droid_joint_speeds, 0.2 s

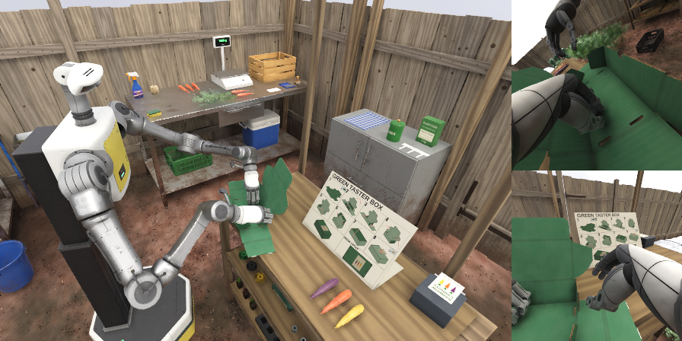R joints 15 33 -28 120 7 -62 78, 640 -187 997, 36 50 -79, 92 -35 20, 44, tips 14 20 134, 25 80 135, 6 81 135, -12 81 131. L joints 45 26 -40 84 79 -71 -48, 643 32 893, 0 -11 -99, 3 99 -11, 12, tips 16 -37 134, 24 -65 135, 7 -65 135, -12 -66 131. Torso joints 811. Base. Camera 443 -1024 1822, 17 80 -57, 98 -21 0

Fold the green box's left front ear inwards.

[0.06, 0.31, -0.16, 0.40, 0.67, -0.27, -0.24, 0.63, -0.001, 0.042, -0.010, -0.003, -0.020, -0.003, 0.000, 0.000, 0.000, 0.000, 0.000, 0.000, 0.00, 0.00, 0.00, 0.00, 0.00, 0.00, 0.00, 0.76, 0.000, 0.000, 0.000, 0.000, 0.000, 0.000, 0.000, 0.000, 0.000, 0.000, 0.000, 0.000, 0.000, 0.000, 0.000, 0.00]
